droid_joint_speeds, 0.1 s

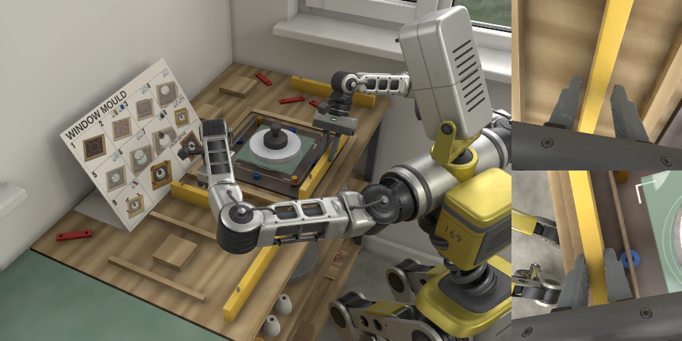R joints 86 14 -76 92 -72 81 -43, 371 84 844, -27 45 -85, 86 51 -1, 17. L joints 118 76 -110 100 -82 96 54, 404 411 831, 0 0 -100, 50 -86 0, 33. Torso joints 217. Base. Camera -515 863 1773, 65 -40 -64, -54 -84 -2

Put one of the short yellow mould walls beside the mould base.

[-0.04, 0.09, -0.01, 0.09, -0.01, -0.01, -0.01, 1.00, -0.11, 0.04, -0.04, 0.02, -0.06, -0.13, -0.02, 0.70, 0.000, 0.000, 0.000, 0.00]
